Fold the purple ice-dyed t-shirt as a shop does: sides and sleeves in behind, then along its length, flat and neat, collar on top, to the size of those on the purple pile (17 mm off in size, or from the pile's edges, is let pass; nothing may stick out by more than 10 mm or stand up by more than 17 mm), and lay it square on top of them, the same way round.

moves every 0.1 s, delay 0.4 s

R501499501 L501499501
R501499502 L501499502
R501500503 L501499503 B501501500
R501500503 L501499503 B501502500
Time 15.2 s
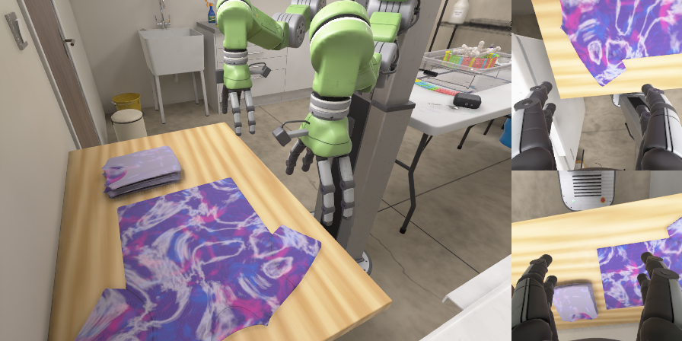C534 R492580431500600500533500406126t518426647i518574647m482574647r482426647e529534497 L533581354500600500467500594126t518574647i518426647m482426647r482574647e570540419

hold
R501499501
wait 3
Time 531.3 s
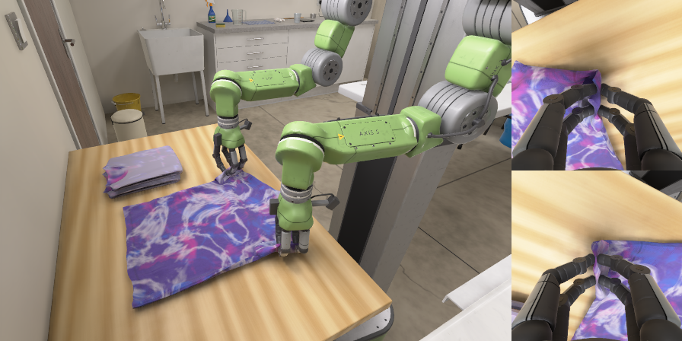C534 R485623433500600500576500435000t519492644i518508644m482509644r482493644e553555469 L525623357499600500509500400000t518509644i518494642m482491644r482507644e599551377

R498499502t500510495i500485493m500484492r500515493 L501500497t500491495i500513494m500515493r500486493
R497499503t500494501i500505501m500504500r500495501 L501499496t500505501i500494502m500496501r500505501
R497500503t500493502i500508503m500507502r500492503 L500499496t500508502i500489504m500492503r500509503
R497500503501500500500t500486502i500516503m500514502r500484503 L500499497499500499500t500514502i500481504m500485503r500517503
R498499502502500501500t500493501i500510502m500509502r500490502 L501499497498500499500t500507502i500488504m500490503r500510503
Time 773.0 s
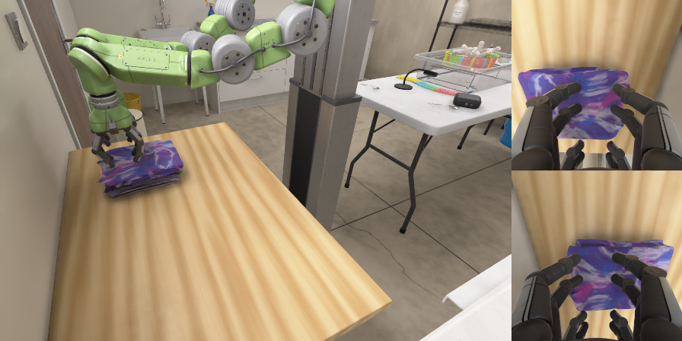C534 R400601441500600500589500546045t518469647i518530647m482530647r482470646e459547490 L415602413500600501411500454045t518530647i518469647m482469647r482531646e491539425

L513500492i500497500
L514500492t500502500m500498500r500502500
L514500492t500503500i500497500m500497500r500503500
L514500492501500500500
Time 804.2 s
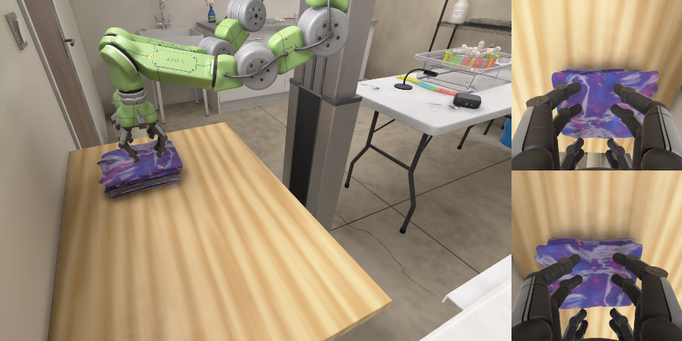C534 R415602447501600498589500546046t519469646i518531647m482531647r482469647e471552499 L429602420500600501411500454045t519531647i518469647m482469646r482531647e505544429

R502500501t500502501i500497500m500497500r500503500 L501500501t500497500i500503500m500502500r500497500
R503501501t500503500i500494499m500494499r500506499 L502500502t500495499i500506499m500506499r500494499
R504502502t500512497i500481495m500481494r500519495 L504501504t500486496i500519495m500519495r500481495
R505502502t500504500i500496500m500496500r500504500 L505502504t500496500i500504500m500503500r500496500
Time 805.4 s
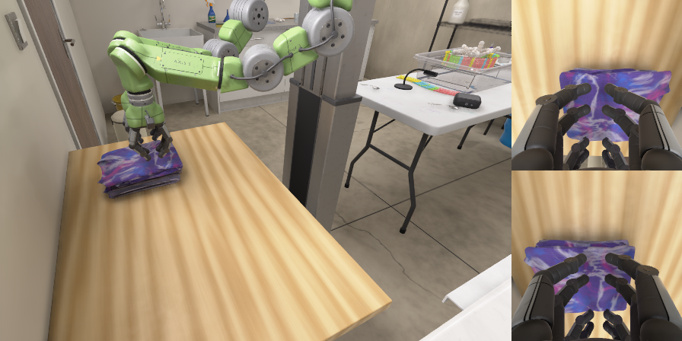C534 R419604449500600500589500546025t519479647i518520647m482520647r482480647e474554501 L432604423500600500411500454011t519515644i518488643m482487643r482512643e509546431

R504506502i500505502m500505502r500495502 L503506503t500493498i500511496m500510497r500489496
R503507501 L503506502t500503502i500493503m500494503r500507503
R502507500 L502507501
R501507500 L501508501i500492503r500508503
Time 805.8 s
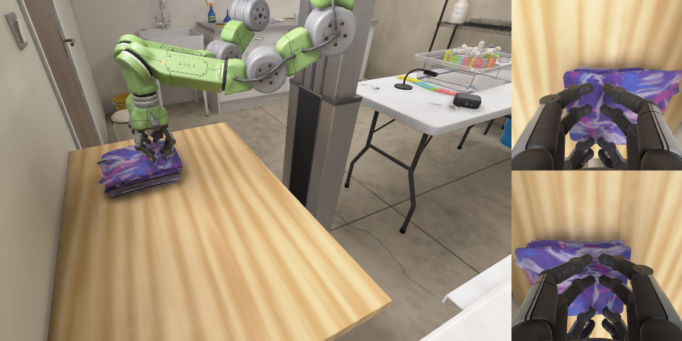C534 R421606450500600500589500546001t519490644i518507643m482507643r482493643e477556502 L434606425500600500411500454007t519513645i518490645m482489644r482510644e511547431

R501507500 L501508500
R501507501 L501507500
R501506501 L501505500
R501505501 L501505501
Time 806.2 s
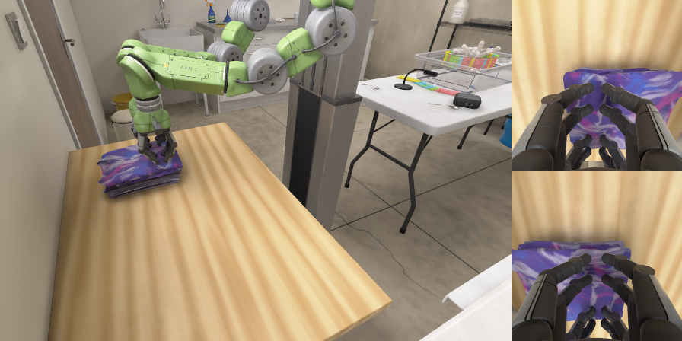C534 R422609450500600500589500546014t519485647i518515646m482515646r482485646e478557503 L435609426500600500411500454012t519514646i518487646m482486646r482513646e512548432

R501505500 L501505501
R500504500 L501504500
R501503500 L501503500
R501502501 L501503500i500499500
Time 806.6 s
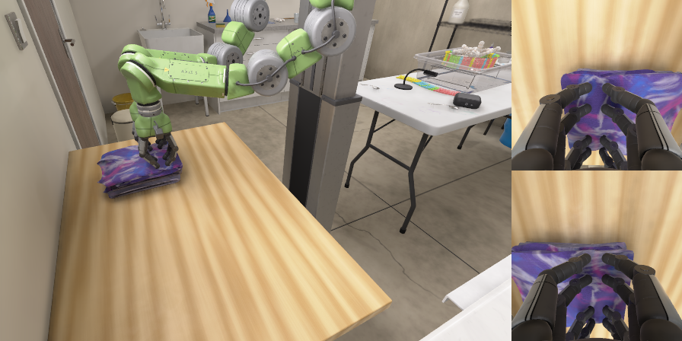C534 R422612450500600500589500546015t519485647i518515646m482515646r482485646e478557503 L435612426500600500411500454014t519515646i518485647m482485647r482515647e512549432

R501502501
Ri500500501 Lr500501500
Rm500501501r500499501 Lt500501500i500499500
hold
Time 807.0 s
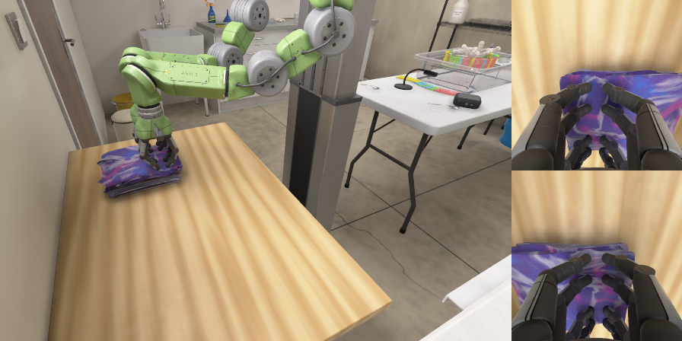C534 R422614450500600500589500546014t519485646i518515646m482515646r482485646e478558503 L435614426500600500411500454014t519515646i518485647m482485647r482515647e512549432

hold
Lt500501501
hold
Rt500499500
Ri500501500
Rm500502500
hold
Lt499501500r500502500
Rt500499501 Li500498501r500502501
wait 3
Rm500501501 Lt501501501m500499500
hold
hold
Rr500498500 Lt500501500
hold
R501500500
R501499500t499500500 L502499500
R501496499r500499501 L502496500
R501492500 L501493500i500499500
R501488500t500497500i500503500m500504500r500497501 L501489499t500503500i500497500m500498500r500503500
R500486501i500502500m500502500r500499500 L501485499i500498500
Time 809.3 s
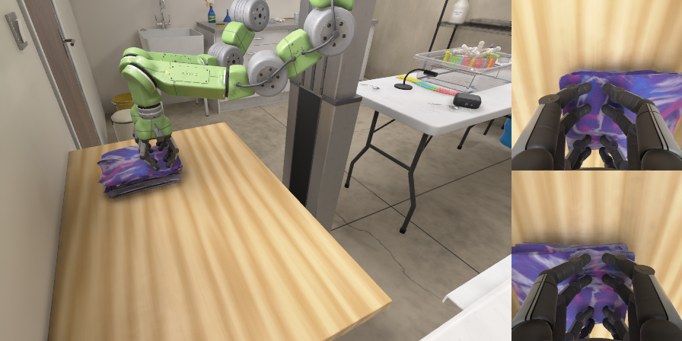C534 R422614450500600500589500546015t519484647i518515647m482515647r482484646e478558503 L435614426500600500411500454015t518515647i518484647m482484646r482515647e512549432

R501484501t501496500i500504500m500504500r500497500 L502483499t500504500i500496500m500495500r500504500
R502482503t501495500i500505500m500504500r500496500 L503482500t500504500i500496500m500495500r500504500
R502480504 L504481500t500504500i500496500m500495500r500504500
R502480504t500493500i500507500m500507500r500493500 L505480500t500506500i500493500m500493500r500506500
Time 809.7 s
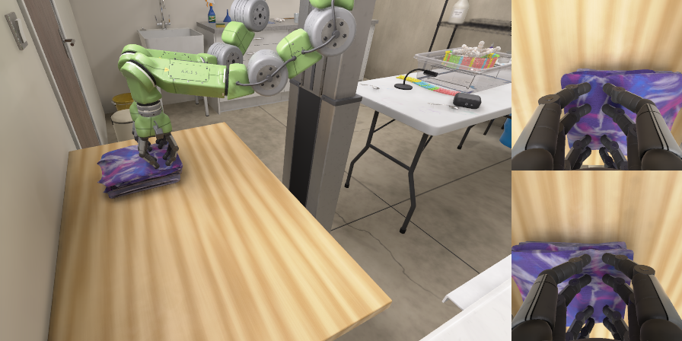C534 R422611450500600500589500546016t518484647i518516647m482517647r482483647e478557503 L435611426500600500411500454017t518517647i518483647m482484646r482517647e512549432

R503481504t500497500i500503500m500503500r500496500 L505481499t500503500i500496500m500496500r500504500
R503483504t500493500i500508500m500508500r500492500 L505483499t500507500i500493500m500493500r500507500
R503486504t500498500i500503500m500503500r500497500 L505486500t500503500i500497500m500497500r500503500
R503490503t500494500i500506500m500506500r500494500 L504489501t500506500i500494500m500494500r500506500
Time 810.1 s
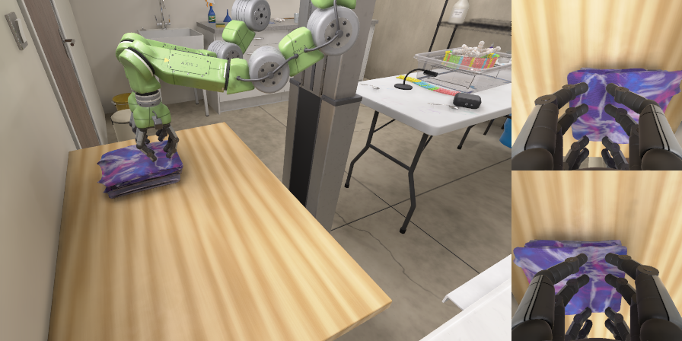C534 R422604451500600500589500546026t519478647i518521647m482521647r482479647e478555503 L436604426500600500411500454027t518521647i518479647m482479646r482521647e513547432

R502493502i500504500 L503493501
hold
hold
hold
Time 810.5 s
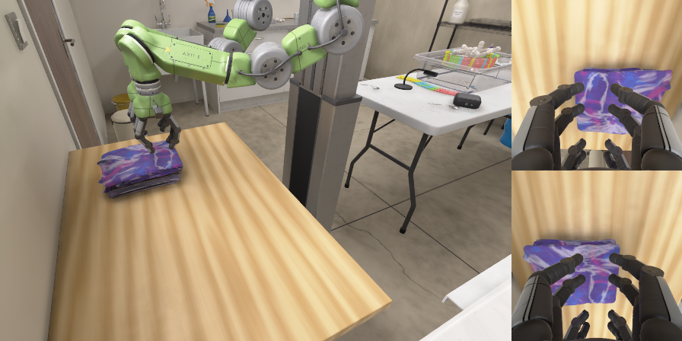C534 R423597453500600500589500546039t519472647i518527647m482527647r482473647e478553504 L438597425500600500411500453039t518528647i518473647m482472647r482527647e514544432

L501499500
R501499501t500498500i500503500m500503500r500497500 Lt500503500i500497500m500497500r500503500
hold
R501498501499500501500t500496500i500504500m500504500r500496500 L502498500t500504500i500496500m500496500r500504500
R501497502t500496500i500504500m500505500r500496500 L502497500499500501500t500504500i500496500m500496500r500504500
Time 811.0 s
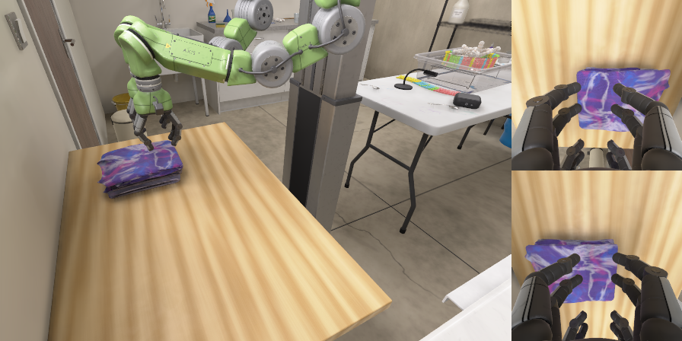C534 R423596453500600500589500546047t519468647i518531647m482531647r482469647e478553504 L438596425500600500411500454047t518531647i518469647m482469647r482531647e514544432

R502496502499500502500 L503495501499500502500t500504500i500496500m500496500r500504500
R503494502499500503500t500495500i500505500m500506500r500494500 L504495501499500503500t500505500i500495500m500495500r500505500
R504493503499500503500m500504500r500496500 L505494501498500503500
R505493504499500503500t500494500i500507500m500506500r500493500 L506493501498500503500t500505500i500494500m500494500r500506500
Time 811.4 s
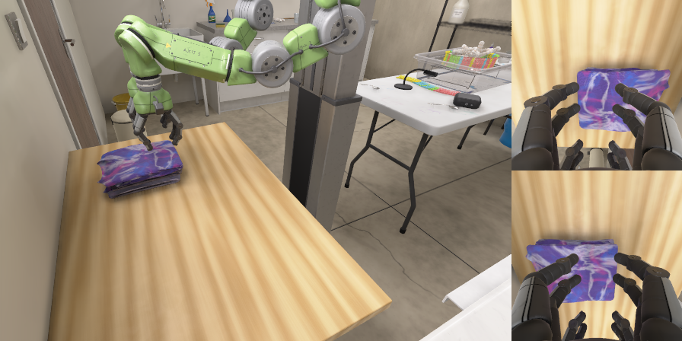C534 R423595453499600499589501546053t519466647i518534647m482534647r482466647e478553504 L438595425500600500411500454053t518535647i518466647m482466647r482534647e514544432

R506492504498500503500t500497500i500504500m500503500r500497500 L507492502498500503500m500496500
R507492505498500504500t500494500i500507500m500507500r500493500 L508492502498500504500t500506500i500493500m500493500r500507500
R507492506498500504500t500496500i500504500m500504500r500496500 L509492502498501504500t500504500i500496500m500496500r500504500
R508491506498500504500t500493500i500507500m500507500r500493500 L510492503498501504500t500506500i500493500m500493500r500507500
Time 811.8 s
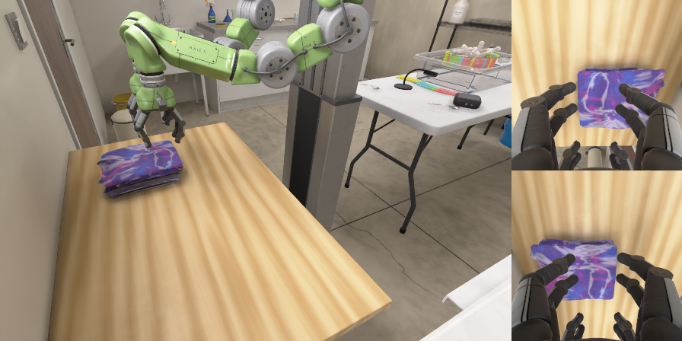C534 R424593454496600498589505546062t519461647i518539647m482539647r482461647e480553506 L440593425496600498412496454063t518540647i518461647m482461647r482539647e517544432

R509491506498500504500t500496500i500504500m500504499r500496499 L510491503498500504500i500496500m500496500r500504500
R509491507498500504500t500493499i500507499m500507499r500493499 L511491503498499504500t500506500i500493500m500493500r500507500
R509491507498500505500t500496500i500504500 L511491503498500504500t500504500i500496500m500496500r500504500
R510491507498500505500t500493500i500507500m500507500r500493500 L512491504497500505500t500507500i500493500m500493500r500507500
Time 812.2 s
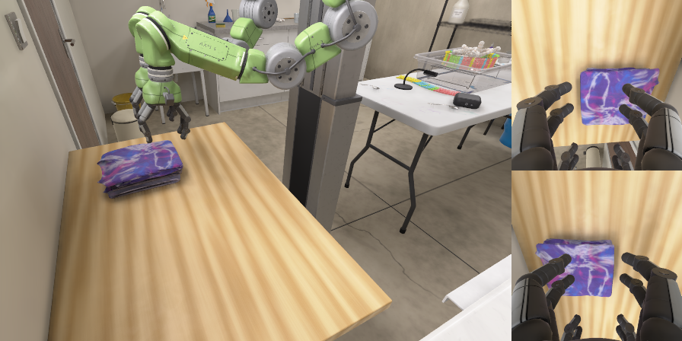C534 R426590456490599495588511546074t519455647i518545647m482545647r482455647e484554509 L443590426491599495412489454075t518546647i518455647m482455647r482545647e523545433

R511491507498500504500t500498500i500503500m500503500r500497500 L512491504497500505500t500503500i500497500m500497500r500503500
R511491508498500504500t500494500i500507500m500507500r500493500 L513491504498500504500t500506500i500493500m500493500r500507500
R511491508498500504500t500498500i500502500m500502500r500498500 L513491504498500504500t500502500i500497500m500497500r500503500
R511492508498500504500t500493500i500507500m500507500r500493500 L513491504498500504500t500507499i500493499m500493499r500507499
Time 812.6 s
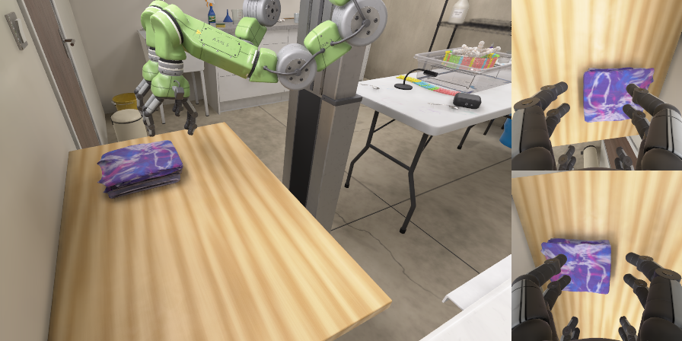C534 R430586459484598491587518545087t519448647i518551647m482552646r482449647e489555514 L446586427484598492413482455087t518552647i518449647m482449647r482551647e529546434

R510492507498500504500t500498500i500502500m500502500r500498500 L512492504498500504500t500503499i500497499m500497499r500503499
R510492507498500504500t500493500i500507500m500507500r500493500 L511492504498500503500t500508500i500493500m500492500r500508500
R510493506498500503500t500498500i500502500m500502500r500498500 L511493504498500503500t500502500i500497500m500497500r500503500
R509494506499500503500t500493500i500507500m500507500r500493500 L510494503499500503500t500507500i500493500m500493500r500507500
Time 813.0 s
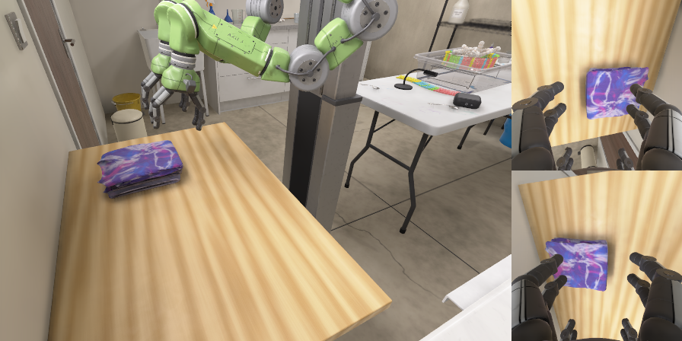C534 R434582462478597488586525544098t519443647i518557647m482557647r482443647e494556519 L451582429478597488414475455098t518557647i518443647m482443647r482557647e537546434

R507495505499500503500t500498500i500503500m500502500r500498500 L509495503499500502500t500501500i500499500m500499500r500501500
R506496504499500502500t500493500i500508500m500507500r500493500 L507496503499500502500t500507500i500493500m500494500r500506500
R505496503499500501500t500498500i500502500m500502500r500498500 L505496502t500502500i500498500m500498500r500502500
R504497502t500493500i500507500m500507500r500493500 L504498501499500501500t500507500i500493500m500493500r500507500
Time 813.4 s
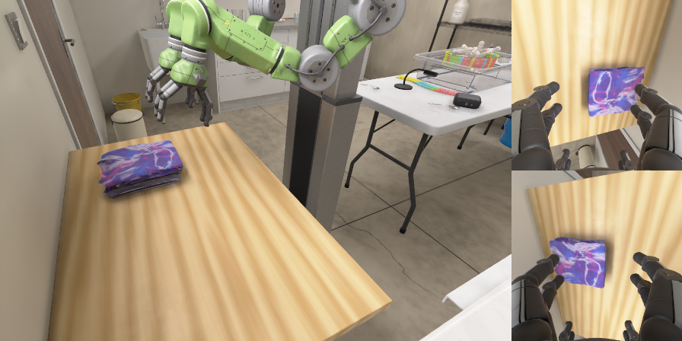C534 R437579464473595485585531543108t519437647i518562647m482562647r482438647e499557524 L455579430473595486416469456111t518563647i518437647m482437646r482564647e543546434

R503499502500500501500t500495500i500505500m500506500r500494500 L503498501t500505500i500495500m500494500r500506500
hold
Ri500502500
L500500500
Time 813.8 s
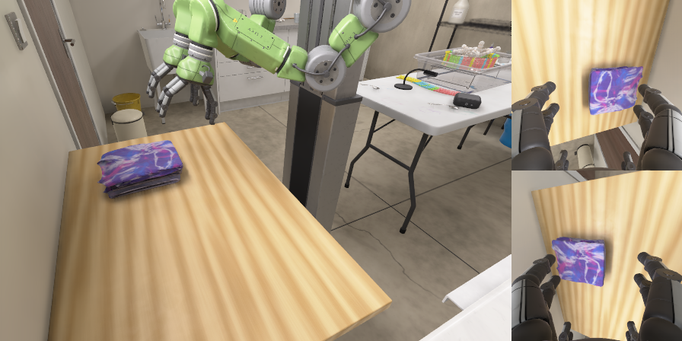C534 R439577466470594484584534543121t519431647i518568647m482568647r482432647e501557527 L458577431470594485416467456122t518569646i518431647m482432646r482568647e547546433

hold
hold
hold
hold
hold
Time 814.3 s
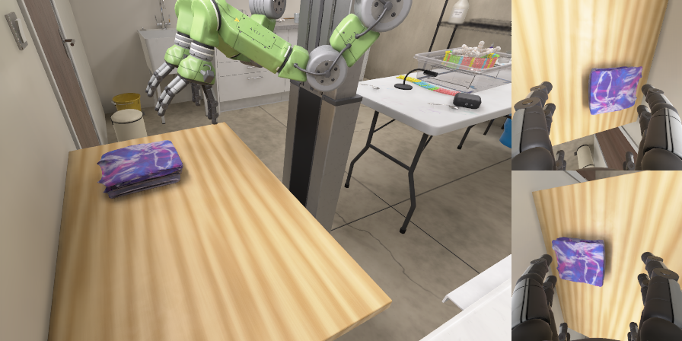C534 R440577466470594484583534543126t519426647i518574647m482574647r482426647e502557527 L458577431470594484417466457126t518574646i518426647m482426646r482575647e548546433

hold
hold
hold
hold
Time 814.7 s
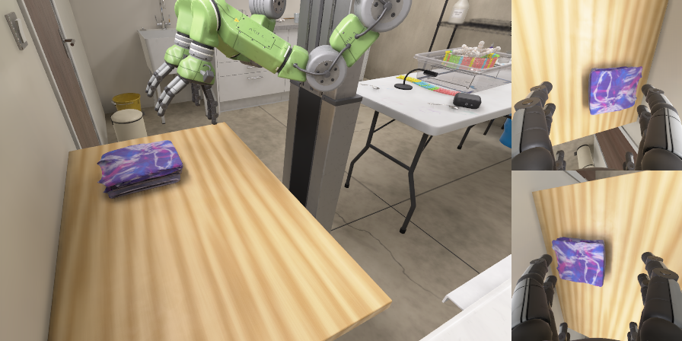C534 R440577466470594484583534543126t519426647i518574647m482574647r482426647e502557527 L458577431470594484416466457126t518574646i518426647m482426646r482575647e548546433

hold
hold
hold
hold
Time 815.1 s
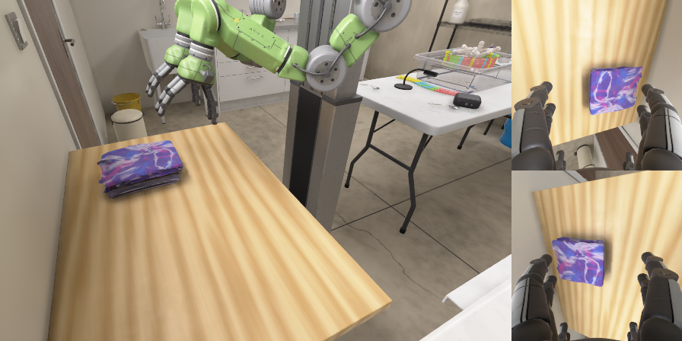C534 R440577466470594484583534543126t519426647i518574647m482574647r482426647e502557527 L458577431470594484416466457126t518574646i518426647m482426646r482574647e548546433

done
